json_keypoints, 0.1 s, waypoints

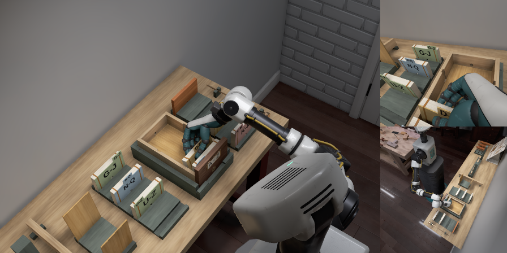R 466 -307 976, -20 65 -73, 98 12 -16, 16, tips 16 30 125, 21 62 125, 4 59 126, -13 57 122, -28 57 109. Base. Camera -86 311 2123, 42 -47 -78, -79 -61 -6
{"arm": {"points": [489.4, -385.2, 1064.4, 448.2, -309.4, 979.1, 483.2, -305.1, 973.5], "thumb": [15.9, 29.9, 124.6], "index": [21.1, 61.8, 125.3], "middle": [3.6, 59.4, 126.0], "ring": [-12.6, 56.8, 121.8], "little": [-28.0, 57.1, 109.2]}, "base": [0.0, 0.0, 0.000]}

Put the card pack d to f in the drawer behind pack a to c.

{"arm": {"points": [490.1, -385.4, 1070.6, 443.6, -310.4, 986.1, 489.0, -304.8, 978.8], "thumb": [15.3, 25.1, 124.6], "index": [21.0, 68.5, 125.4], "middle": [3.6, 68.0, 126.0], "ring": [-12.8, 64.3, 120.9], "little": [-28.0, 67.5, 109.2]}, "base": [0.3, 0.2, 0.000]}
